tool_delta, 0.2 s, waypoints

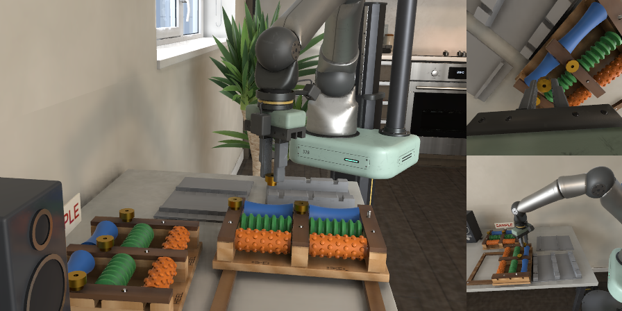R 77 276 920, 0 100 0, 64 0 -77, 24. Base. Camera 409, 0 26 97, 100 -2 0

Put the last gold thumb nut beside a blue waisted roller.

R523534500500500467476 B500500500
